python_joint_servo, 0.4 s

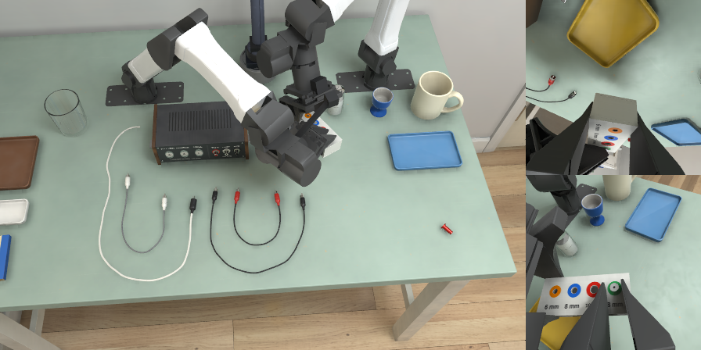R joints 42 41 67 63 45 97, 311 131 125, -39 60 -70, 79 61 7, 20. L joints 59 -4 115 64 119 90, 238 86 94, 46 17 -87, -51 86 -10, 47. Camera 926 -44 998, -51 3 -86, 7 100 -1
right.servo_j([0.735, 0.717, 1.165, 1.105, 0.786, 1.688])
right.gripper.move(0.020)
left.servo_j([1.035, -0.072, 2.007, 1.110, 2.075, 1.572])
left.gripper.move(0.047)

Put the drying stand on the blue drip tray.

right.servo_j([0.709, 0.690, 1.149, 1.154, 0.812, 1.641])
right.gripper.move(0.030)
left.servo_j([1.026, -0.085, 2.013, 1.115, 2.075, 1.575])
left.gripper.move(0.043)
